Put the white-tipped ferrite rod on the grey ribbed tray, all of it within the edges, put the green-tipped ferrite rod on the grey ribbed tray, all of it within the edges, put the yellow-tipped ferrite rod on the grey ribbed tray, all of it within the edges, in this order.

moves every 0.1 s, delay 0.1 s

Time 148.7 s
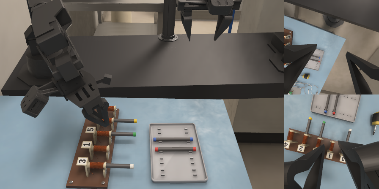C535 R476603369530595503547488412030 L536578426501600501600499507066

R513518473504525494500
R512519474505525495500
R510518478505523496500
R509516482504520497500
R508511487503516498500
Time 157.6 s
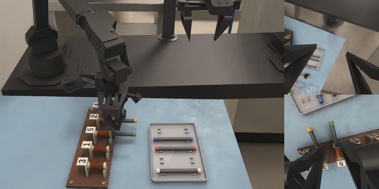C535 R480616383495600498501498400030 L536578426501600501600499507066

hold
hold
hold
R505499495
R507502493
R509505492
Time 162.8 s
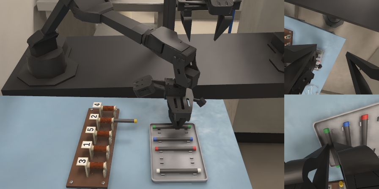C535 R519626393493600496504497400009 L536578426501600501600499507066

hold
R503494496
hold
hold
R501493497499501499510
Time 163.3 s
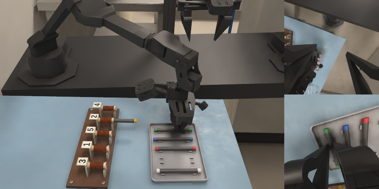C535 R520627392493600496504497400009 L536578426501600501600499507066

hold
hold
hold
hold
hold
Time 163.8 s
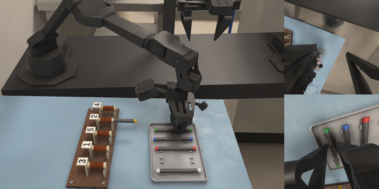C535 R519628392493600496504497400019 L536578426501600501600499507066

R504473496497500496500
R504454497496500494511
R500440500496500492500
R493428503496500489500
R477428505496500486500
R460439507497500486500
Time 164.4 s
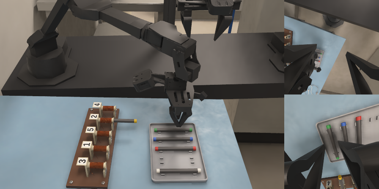C535 R518619393496600496503497400030 L536578426501600501600499507066

R446452507497500485500
R438462507497501485500
R434469507497501485500
R434474506497501486500
R440482504497501487500
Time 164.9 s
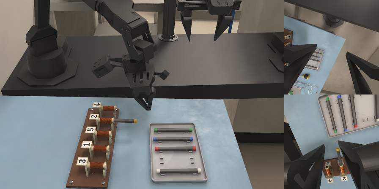C535 R497610396511599497504497400030 L536578426501600501600499507066

R450491502497502489500
R466506499499502493500
R482518497501502496500
R494517496
R501512495
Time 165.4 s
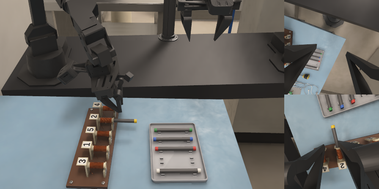C535 R481614396520598498502498400030 L536578426501600501600499507066

R502509496
R503505497
R502501497
hold
hold
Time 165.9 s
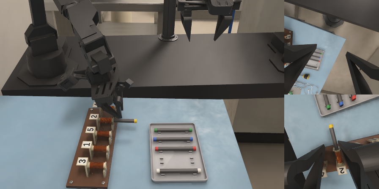C535 R481617395519598499502499400030 L536578426501600501600499507066

hold
R504500495498500499500
R505503492
R506506490
R507507490
R506505491
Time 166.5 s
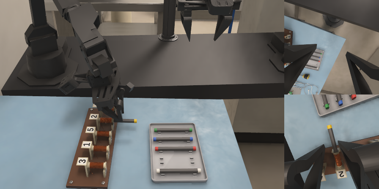C535 R482619395519598499501499400030 L536578426501600501600499507066

R505502492
hold
hold
hold
R503495495498500498479
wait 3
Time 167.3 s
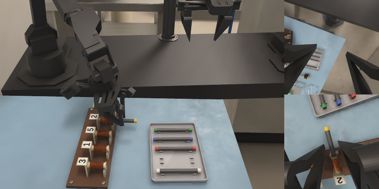C535 R483621393519598499502498400030 L536578426501600501600499507066

hold
hold
R502495496499500499497
hold
hold
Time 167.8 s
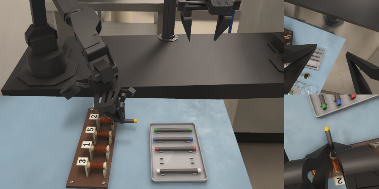C535 R483621393519598499502498400009 L536578426501600501600499507066

hold
R507494497
R511493499
R517493499
R522493499
R525493499
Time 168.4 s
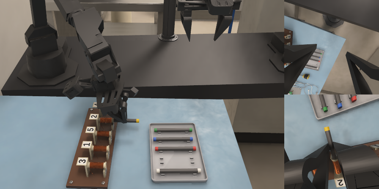C535 R485621393519598499502498400009 L536578426501600501600499507066

R527492499
R527492499
R527490499
R526481497498500499500
R526472493497499499500
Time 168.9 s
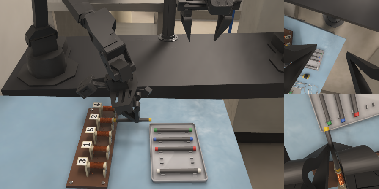C535 R494620394519598499501498400009 L536578426501600501600499507066

R531472479496499499500
R536478464495499499500
R542487452495499499500
R543494448494499499500
R541502451495499499500
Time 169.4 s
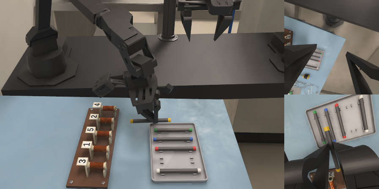C535 R506614383520598495503494400009 L536578426501600501600499507066

R536508459495499499500
R527512470
R519512480497499499500
R513508487
R510504491
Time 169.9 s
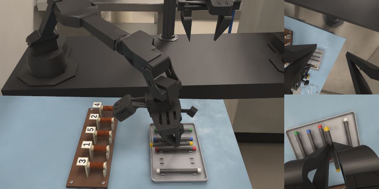C535 R517620371519598491504491401009 L536578426501600501600499507066

R508499494498499498500
R506496496
R505494497
hold
hold
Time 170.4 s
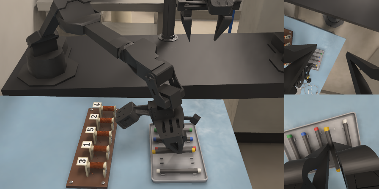C535 R518623369519598491504491401009 L536578426501600501600499507066

hold
R505493496498500499500
R506496495498500500500
R507499494499501501500
R507501494499501501500
R507501494
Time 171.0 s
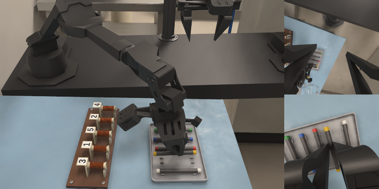C535 R519625368518598491504490401009 L536578426501600501600499507066

R506499495
R505496496498500500500
hold
R504492497
hold
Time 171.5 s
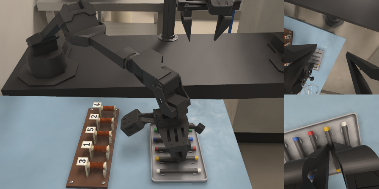C535 R520627367516598491504491401009 L536578426501600501600499507066

hold
hold
R503490499499501498510
hold
hold
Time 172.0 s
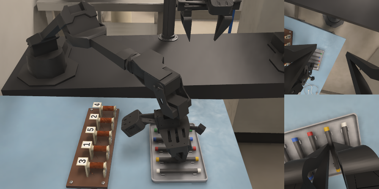C535 R520628367516598491504490401018 L536578426501600501600499507066

hold
hold
hold
hold
R503469499497500497500
R502449499495500496500
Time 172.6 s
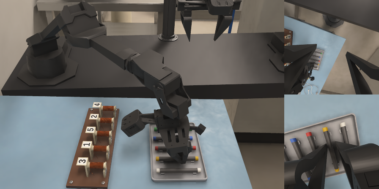C535 R520628367516598491503490401019 L536578426501600501600499507066

R495432505
R488415511495500495540
R482405517495500495540
R479407520496500496540
R481418518496500496511
